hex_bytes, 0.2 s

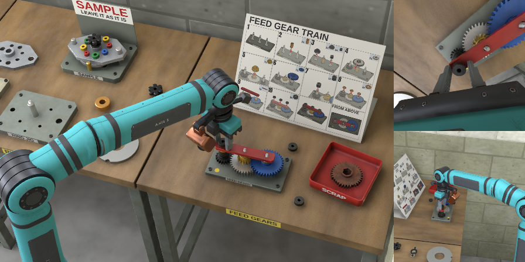R -44 1469 1176, 0 100 0, 72 0 -69, 35. Camera 1565, -6 77 64, 100 8 0

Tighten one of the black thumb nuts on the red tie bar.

7F77FA7FA8017FC5739EF
